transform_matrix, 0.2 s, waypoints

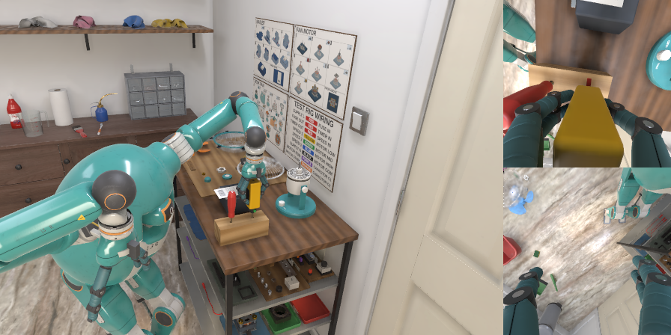R 323 -380 276, -12 0 -99, 0 100 0, 126, tips 0 -75 146, 12 74 147, -12 74 147. L 381 245 155, 0 -2 -100, 65 76 -1, 37, tips 0 27 145, 12 -26 146, -12 -27 147. Base. Camera 749 -791 821, -31 84 -44, 93 36 3
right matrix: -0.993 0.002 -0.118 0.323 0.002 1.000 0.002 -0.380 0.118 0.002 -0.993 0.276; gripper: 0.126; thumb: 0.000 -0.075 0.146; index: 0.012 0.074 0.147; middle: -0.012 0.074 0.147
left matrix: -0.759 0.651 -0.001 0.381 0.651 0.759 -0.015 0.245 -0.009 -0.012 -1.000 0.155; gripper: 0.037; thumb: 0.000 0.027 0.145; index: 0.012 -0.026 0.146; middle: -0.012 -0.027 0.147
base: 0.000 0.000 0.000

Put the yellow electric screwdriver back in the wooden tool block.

left matrix: -0.759 0.651 -0.001 0.381 0.651 0.759 -0.015 0.245 -0.009 -0.013 -1.000 0.156; gripper: 0.042; thumb: 0.000 0.030 0.145; index: 0.012 -0.029 0.147; middle: -0.012 -0.031 0.147
